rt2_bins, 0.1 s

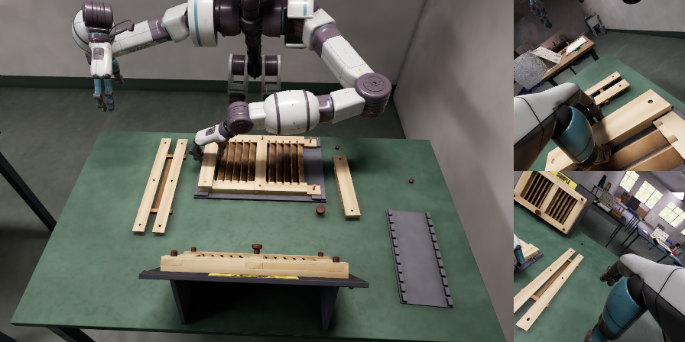R 502 -459 279, 0 0 -100, 100 0 0, 119, tips 21 -14 152, 30 130 154, 6 130 155. L 580 -137 54, -1 -4 -100, 0 100 -4, 44, tips 21 -26 153, 33 -91 155, 8 -91 155. Base. Camera 1493 80 1055, -64 -3 -76, -4 100 0

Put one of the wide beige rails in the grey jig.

0 128 128 128 128 128 128 0 128 128 128 128 128 128 128 128 128 128 128 128 128 128 128 192 128 128 128 128 128 128 128 128 128 128 128 128
